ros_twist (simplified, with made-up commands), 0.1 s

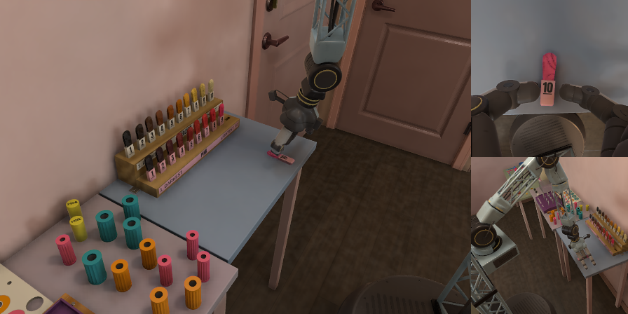R 585 -202 845, 24 -13 -96, -39 -92 2, 23, tips 0 -24 158, 30 124 157, 0 23 161, -30 123 159. Camera 582 703 1464, 13 -79 -60, -98 -19 5

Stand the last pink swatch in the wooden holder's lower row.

twist: {linear: {x: -0.007, y: -0.001, z: -0.028}, angular: {x: 0.17, y: 0.45, z: 0.02}}
gripper: {position: 0.024}
thumb: {thumb_x: 0.000, thumb_y: 0.000, thumb_z: 0.000}
index: {index_x: 0.000, index_y: 0.000, index_z: 0.000}
middle: {middle_x: 0.000, middle_y: 0.000, middle_z: 0.000}
ring: {ring_x: 0.000, ring_y: 0.000, ring_z: 0.000}
